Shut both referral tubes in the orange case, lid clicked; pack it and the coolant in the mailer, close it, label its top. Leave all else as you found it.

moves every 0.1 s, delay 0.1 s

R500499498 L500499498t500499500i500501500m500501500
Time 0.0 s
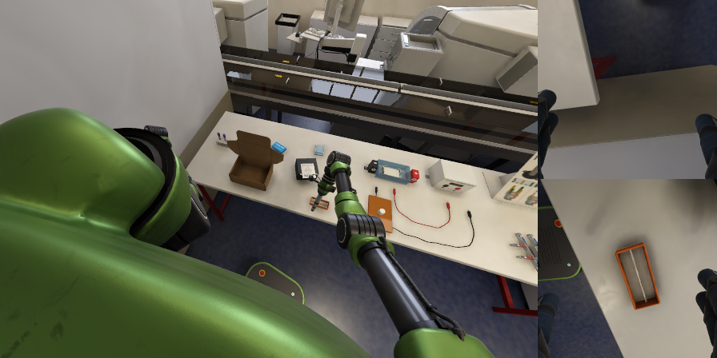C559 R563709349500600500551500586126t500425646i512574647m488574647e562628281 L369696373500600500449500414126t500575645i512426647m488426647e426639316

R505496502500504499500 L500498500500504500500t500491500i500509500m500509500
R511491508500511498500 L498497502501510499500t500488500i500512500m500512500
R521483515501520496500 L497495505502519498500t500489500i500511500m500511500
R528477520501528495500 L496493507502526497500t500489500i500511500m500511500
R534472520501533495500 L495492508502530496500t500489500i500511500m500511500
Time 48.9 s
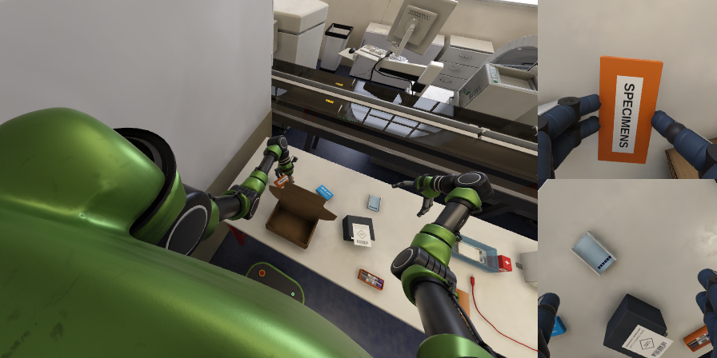C559 R651682333500600500545500411126t500425646i512574647m488574647e595633256 L519714379500600500564500423045t500530644i512468646m488468646e474646315

B505456560
B504464548
B503474535
B502485520
hold
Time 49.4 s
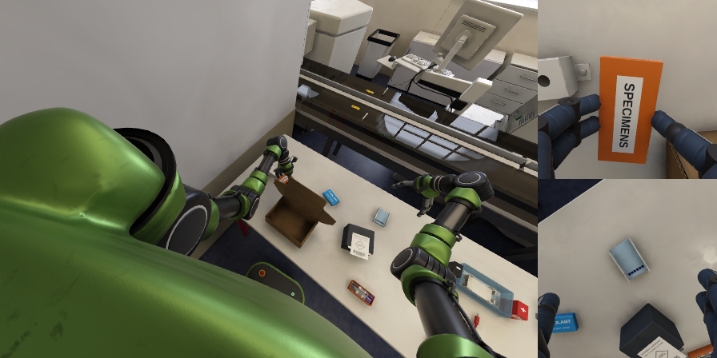C559 R650682333500600500545500411126t500425646i512574647m488574647e595634257 L518714378500600500564500423045t500530644i512468646m488468646e473646314

hold
hold
hold
hold
hold
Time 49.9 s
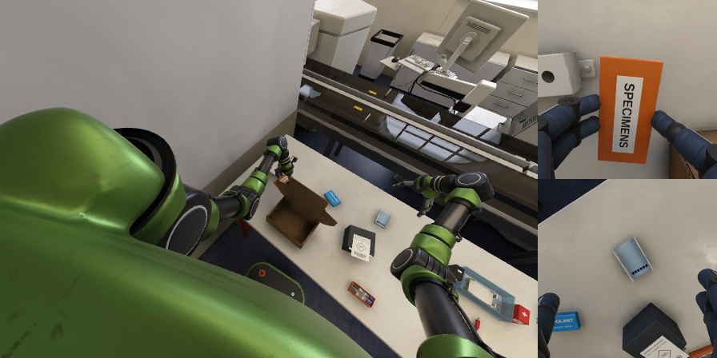C559 R651681333500600500545500411126t500425646i512574647m488574647e598634256 L519714378500600500564500423045t500530644i512468646m488468646e475646312

hold
hold
hold
hold
L509493493503504499500
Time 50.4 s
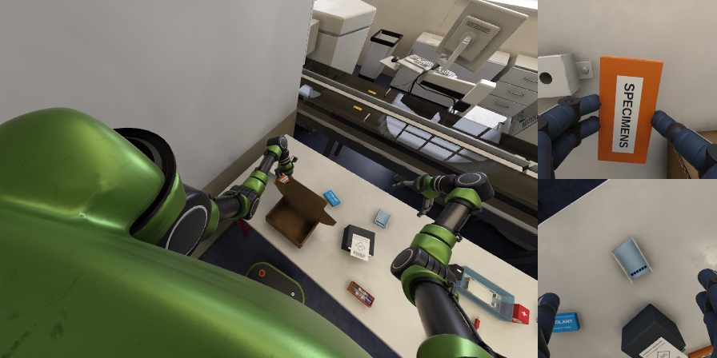C559 R651682333500600500545500411126t500425646i512574647m488574647e597634257 L519714378500600500564500423045t500530644i512468646m488468646e474646312

L521486487505508498500
L535477479509513497500
L544472474511516496500
L550471469512519496500
L553471468512520496500
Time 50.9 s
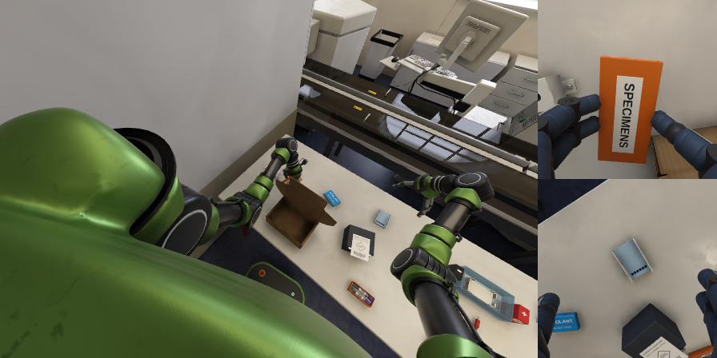C559 R651682333500600500545500411126t500425646i512574647m488574647e597634257 L531707372504599510551506414045t500530644i512468646m488468646e476648306

L553473467512521496500
L554474467512521496500
L554476466512522496500
L554478465512523496500
L554479463512523496500
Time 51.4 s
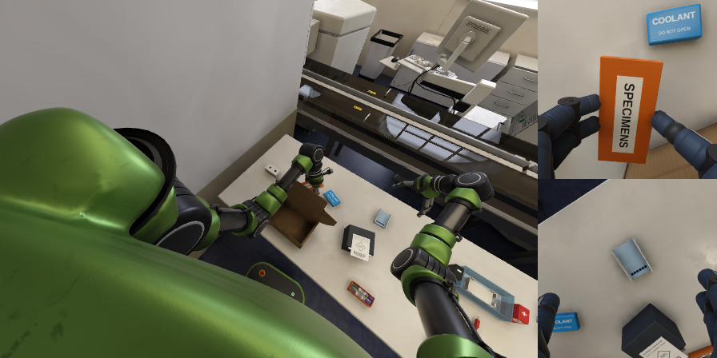C559 R651682333500600500545500411126t500425646i512574647m488574647e597634257 L555696358515596525523521405045t500530644i512468646m488468646e482649299

L552481461512524496500
L551482458512525497500
L548483455513527497500
L545485452513529497500
L541487449513531497500
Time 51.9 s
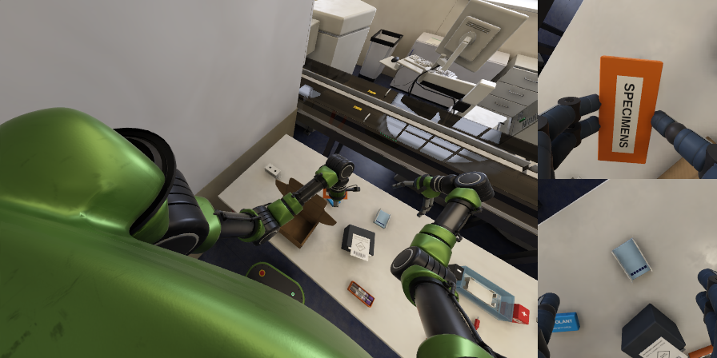C559 R651682333500600500545500411126t500425646i512574647m488574647e597634257 L575689344528590533493537407045t500530644i512468646m488468646e490648293

L537489445514533497500
L532491442515536497500
L524495439516539497500
L515499439516542497500
L504504442517544498500
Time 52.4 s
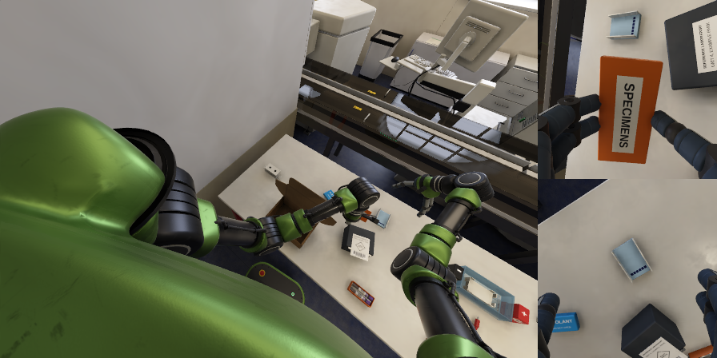C559 R651682333500600500545500411126t500425646i512574647m488574647e596634257 L592684321549581532454555431045t500530644i512468646m488468646e494649284

L494508446517545498500
L485511450517546499500
L478514452516546500500
L473516454517545501500
L471517455517545502500
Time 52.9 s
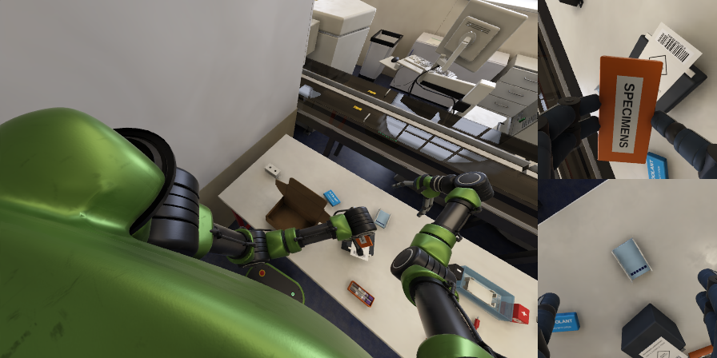C559 R651682333500600500545500411126t500425646i512574647m488574647e597634257 L590688295567574510426567495045t500530644i512468646m488468646e484654276

L472517455518544503500
L474518454519544504500
L478519453520544505500
L482518453521544505500
L488518453521543506500
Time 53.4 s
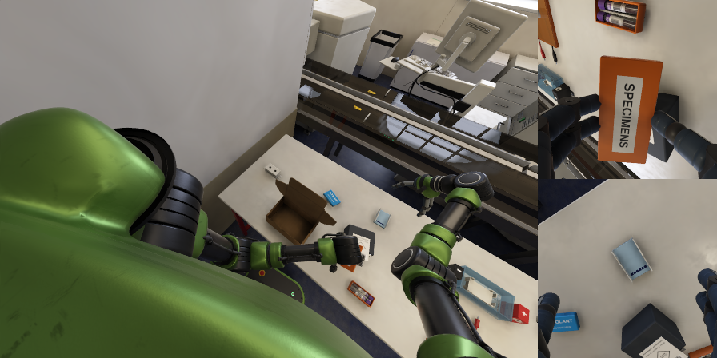C559 R651682333500600500545500411126t500425646i512574647m488574647e597633257 L579696275562578488441556558045t500530644i512468646m488468646e471657271

L492518452520543506500
L497518452520543507500
L500517452520543509500
L505516453520543510500
L509515453519542512500
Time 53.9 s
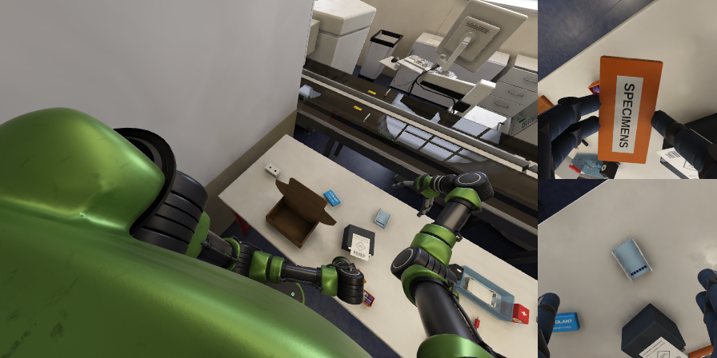C559 R651682333500600500545500411126t500425646i512574647m488574647e597633258 L577705255541589480487528595045t500530644i512468646m488468646e471657268

L513514454519542513500
L516513455519541514500
L517512458518540515500
L517511461516536514500
L514509469513530512500
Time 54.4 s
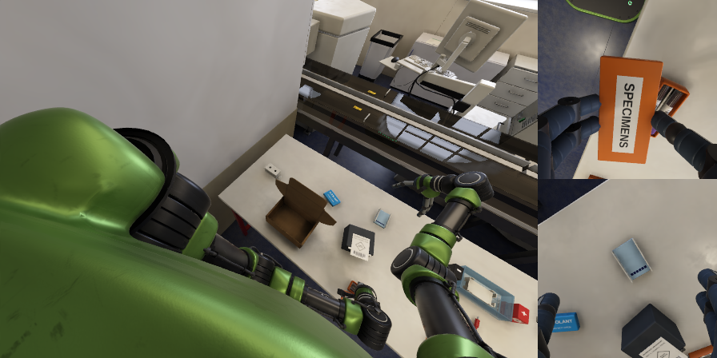C559 R651682333500600500545500411126t500425646i512574647m488574647e597633258 L583711236511599490543504590045t500530644i512468646m488468646e486652259

L511507476510522509500
L506504486506513505500
hold
L499500499500502500500
L498499500
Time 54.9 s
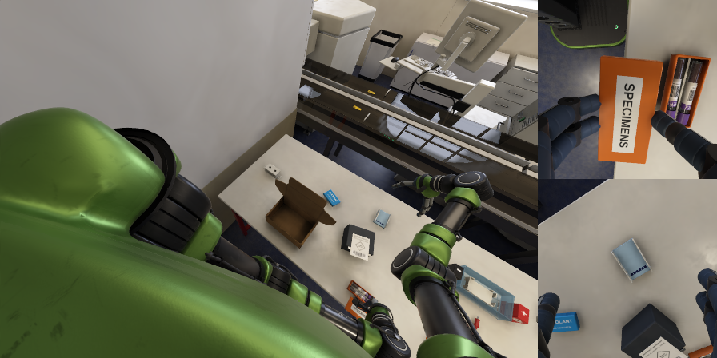C559 R651682334500600500545500411126t500425646i512574647m488574647e596633258 L586714229500600500564500577045t500530644i512468646m488468646e497646251

hold
hold
hold
hold
hold
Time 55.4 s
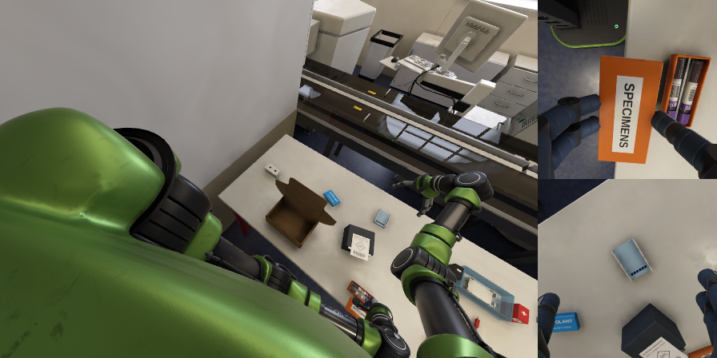C559 R651682333500600500545500411126t500425646i512574647m488574647e597633258 L586714229500600500564500576045t500530644i512468646m488468646e497646251

L498500500
hold
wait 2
L505503511502500497500
L512507523503500493500
L518511534505500490500
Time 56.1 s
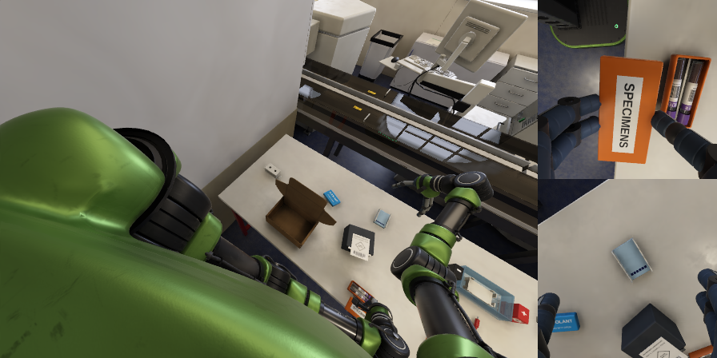C559 R651682334500600500545500411126t500425646i512574647m488574647e597633258 L587714230501600500564499576045t500530644i512468646m488468646e497646252

L519513537505500489500
L516514531504500491500
L510514523503500494500
L505514511
L501514505501500498500
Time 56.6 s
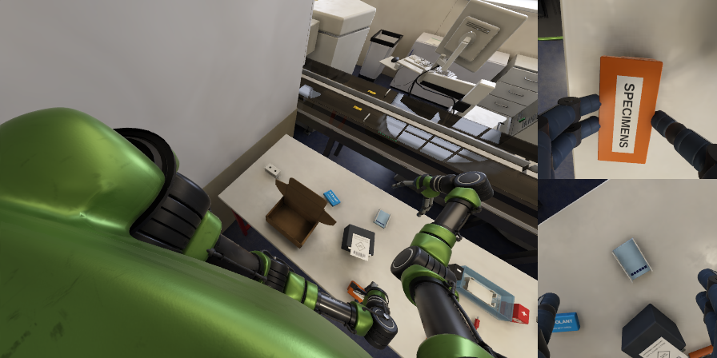C559 R651682333500600500545500411126t500425646i512574647m488574647e597633258 L595720243513599506564487576045t500530644i512468646m488468646e497647255

L501510501
L502505500
L503501500
L503500500
L502500500499500503500
